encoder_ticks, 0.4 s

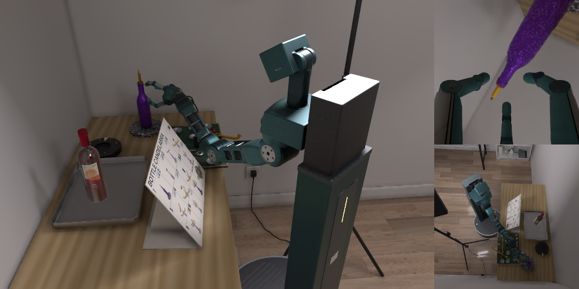R joints 4 56 70 -30 -41 -66, 855 -37 228, 96 29 0, -29 96 0, 70, tips 0 -43 153, 37 22 152, -38 22 152. Torso joints 364. Base. Camera -511 856 901, 61 -59 -52, -70 -71 -2
2093,2689,2849,1706,1584,1296,70,0,-43,153,37,22,152,-38,22,152,364,0,0,2048

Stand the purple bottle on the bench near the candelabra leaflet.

2089,2690,2842,1693,1587,1306,70,0,-43,153,37,22,152,-38,22,152,364,0,0,2048
